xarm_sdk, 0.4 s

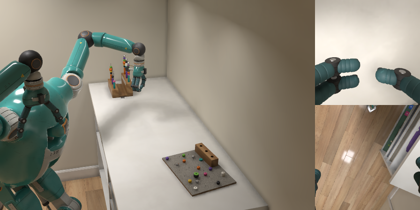R 278 -284 1166, -1 0 -100, 47 88 0, 126, tips 0 -75 146, 12 74 147, -12 74 147. L 333 533 979, 0 1 -100, 12 99 1, 19, tips 0 18 129, 12 -17 130, -12 -18 130. Base. Camera 1002 -1207 1772, -28 86 -43, 95 31 0
right.set_servo_cartesian([278.1, -284.0, 1166.5, -179.8, -0.3, 151.9])
right.set_gripper_position(850)
right.move_thumb(0.0, -74.9, 145.6)
right.move_index(11.5, 73.6, 146.7)
right.move_middle(-11.5, 73.6, 146.7)
left.set_servo_cartesian([332.8, 533.4, 979.3, 179.6, -0.1, 173.1])
left.set_gripper_position(126)
left.move_thumb(0.0, 18.5, 129.0)
left.move_index(11.5, -17.0, 130.3)
left.move_middle(-11.5, -17.5, 130.4)
base.move(0.0, 0.0, 0.0)

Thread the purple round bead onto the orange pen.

right.set_servo_cartesian([278.3, -284.0, 1166.1, -179.8, -0.4, 151.9])
left.set_servo_cartesian([395.1, 453.0, 953.0, 179.9, 0.0, 172.9])
left.move_thumb(0.0, 18.4, 129.1)
left.move_index(11.5, -16.7, 130.1)
left.move_middle(-11.5, -17.7, 130.3)
